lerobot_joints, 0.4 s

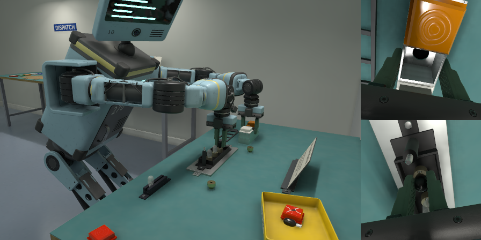R joints 121 7 -96 79 90 -85 -4, 533 16 49, 0 -2 -100, 97 -25 0, 18. L joints 115 32 -86 68 84 -88 -68, 639 243 44, 0 0 -100, 97 -25 0, 50. Torso joints 338. Base. Camera 668 -998 442, -28 92 -28, 96 29 0
{"right_j1.pos": 120.6, "right_j2.pos": 6.8, "right_j3.pos": -95.8, "right_j4.pos": 78.8, "right_j5.pos": 89.7, "right_j6.pos": -84.7, "right_j7.pos": -3.6, "right_grip.pos": 16, "left_j1.pos": 114.6, "left_j2.pos": 31.7, "left_j3.pos": -85.6, "left_j4.pos": 68.3, "left_j5.pos": 83.9, "left_j6.pos": -88.1, "left_j7.pos": -68.0, "left_grip.pos": 46, "t1.pos": 338.1, "forward.pos": 0.0, "left.pos": 0.0, "turn_left.pos": 0.0}

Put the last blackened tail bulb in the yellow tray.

{"right_j1.pos": 124.5, "right_j2.pos": 7.0, "right_j3.pos": -94.3, "right_j4.pos": 78.9, "right_j5.pos": 93.2, "right_j6.pos": -87.5, "right_j7.pos": -3.9, "right_grip.pos": 11, "left_j1.pos": 114.4, "left_j2.pos": 31.7, "left_j3.pos": -85.7, "left_j4.pos": 68.2, "left_j5.pos": 83.8, "left_j6.pos": -87.8, "left_j7.pos": -68.2, "left_grip.pos": 43, "t1.pos": 338.8, "forward.pos": 0.0, "left.pos": -0.1, "turn_left.pos": 0.0}
